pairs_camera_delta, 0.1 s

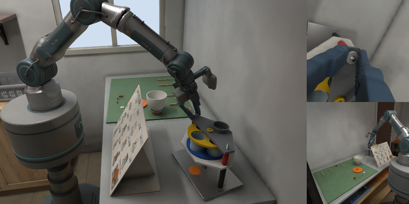R 181 42 962, 34 69 63, 86 -50 8, 18. Base. Camera 733, -1 -87 -49

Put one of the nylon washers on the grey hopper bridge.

position x=+0 y=+0 z=-1 rotation rx=+0.0 ry=+0.0 rz=+0.1 grip=+15 | base forward=+0 left=+0 turn_left=+0.0
